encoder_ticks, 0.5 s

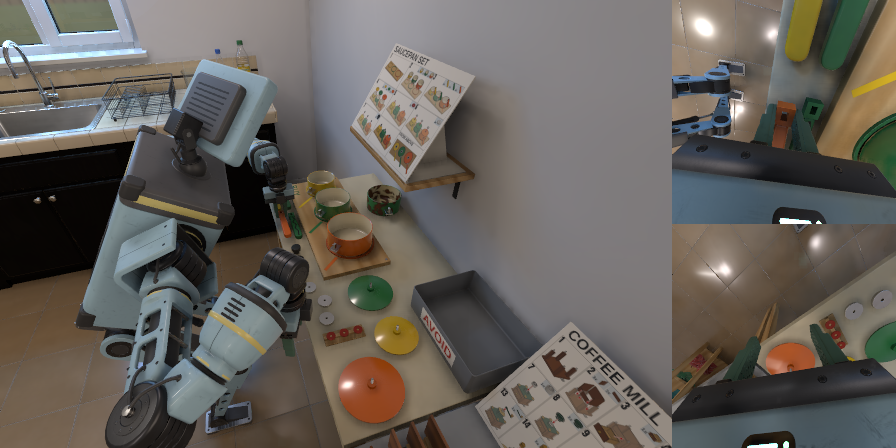R joints 142 100 -87 136 -77 107 -117, 299 -427 928, 0 0 -100, 41 91 0, 70. L joints 107 57 -82 133 81 -93 -15, 384 224 796, -1 0 -100, 100 -2 -1, 22. Torso joints 314. Base. Camera 252 -892 1602, 24 75 -62, 95 -31 -1
3662,3184,1054,3599,1177,3267,713,70,3271,2691,1121,3562,2968,993,1874,22,314,0,0,2048

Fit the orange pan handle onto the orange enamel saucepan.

3663,3184,1055,3599,1178,3267,713,70,3353,2400,1137,3362,3067,913,1747,0,314,0,0,2048
